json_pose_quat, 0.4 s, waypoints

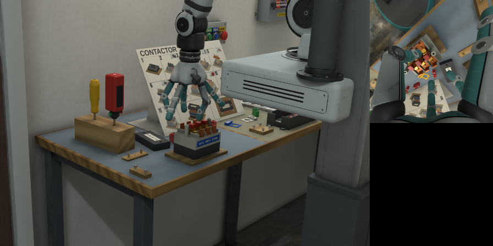R 420 32 134, 0 0 -100, 100 0 0, 74, tips 0 -46 147, 113 -36 129, 26 36 146, -26 36 147, -112 -36 130. Base. Camera -519 1077 548, 64 -71 -30, -73 -68 4
{"arm": {"position": [0.420, 0.032, 0.134], "rotation": [0.002, -0.707, -0.707, -0.001], "gripper": 0.074, "thumb": [0.000, -0.046, 0.147], "index": [0.113, -0.036, 0.129], "middle": [0.026, 0.036, 0.146], "ring": [-0.026, 0.036, 0.147], "little": [-0.112, -0.036, 0.130]}, "base": [0.000, 0.000, 0.000]}

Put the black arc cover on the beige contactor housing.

{"arm": {"position": [0.422, 0.034, 0.150], "rotation": [0.002, -0.701, -0.713, 0.000], "gripper": 0.076, "middle": [0.027, 0.037, 0.146], "ring": [-0.027, 0.037, 0.147], "little": [-0.114, -0.037, 0.128]}}
